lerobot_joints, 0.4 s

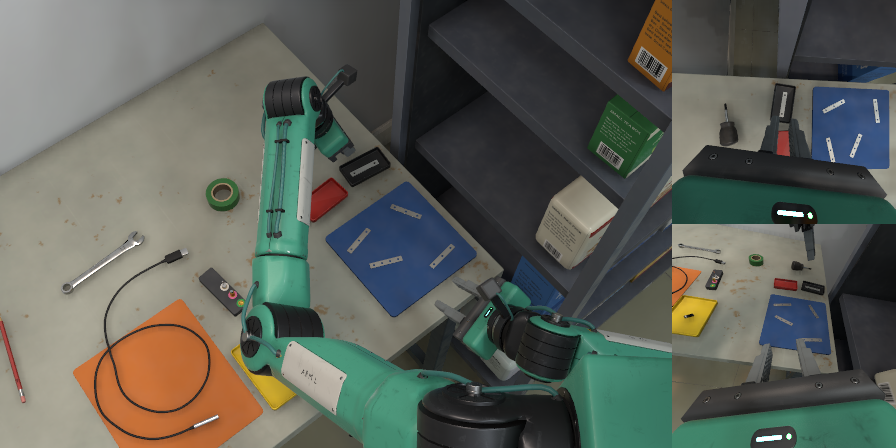R joints 28 1 -80 110 -9 -73 -152, 396 229 137, 60 54 -59, 78 -57 26, 36. L joints 34 35 -12 74 58 -89 126, 687 416 117, 24 -36 -90, -83 -55 0, 15. Torso joints 734. Camera -99 355 1279, 47 5 -88, 6 -100 -2
{"right_j1.pos": 28.3, "right_j2.pos": 1.0, "right_j3.pos": -80.2, "right_j4.pos": 109.8, "right_j5.pos": -9.1, "right_j6.pos": -73.1, "right_j7.pos": -151.8, "right_grip.pos": 33, "left_j1.pos": 34.1, "left_j2.pos": 35.3, "left_j3.pos": -11.9, "left_j4.pos": 73.7, "left_j5.pos": 58.1, "left_j6.pos": -89.0, "left_j7.pos": 125.9, "left_grip.pos": 14, "t1.pos": 734.4}

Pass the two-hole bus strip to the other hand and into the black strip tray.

{"right_j1.pos": 28.3, "right_j2.pos": 1.0, "right_j3.pos": -80.2, "right_j4.pos": 109.8, "right_j5.pos": -9.1, "right_j6.pos": -73.1, "right_j7.pos": -151.8, "right_grip.pos": 33, "left_j1.pos": 34.3, "left_j2.pos": 35.3, "left_j3.pos": -11.9, "left_j4.pos": 73.7, "left_j5.pos": 58.3, "left_j6.pos": -89.3, "left_j7.pos": 125.9, "left_grip.pos": 14, "t1.pos": 734.4}
